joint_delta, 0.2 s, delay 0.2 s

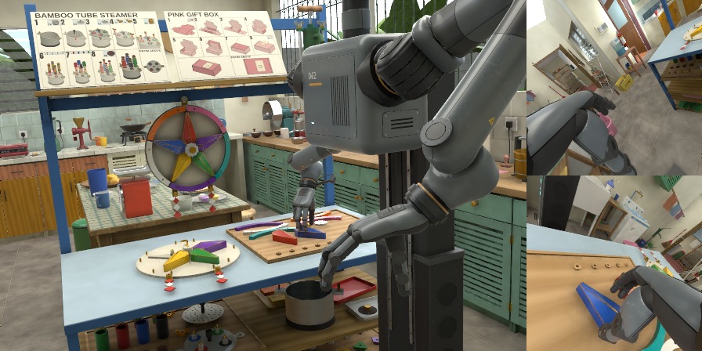R joints -48 29 52 61 93 -90 -127, -107 -589 874, 0 0 -100, 79 62 0, 59, tips 17 8 124, 27 84 125, 6 84 124, -13 40 67. L joints 49 134 -97 134 -159 -17 -123, 300 368 1083, 18 -10 -98, -86 47 -20, 96, tips 17 13 122, 29 -106 123, 6 -107 125, -18 -107 121. Torso joints 852. Base. Camera 698 952 1381, -38 -91 -18, -92 40 -7

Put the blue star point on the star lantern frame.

R518508494464494506481501t500499500i500501500m500499500r500500499 B500500500
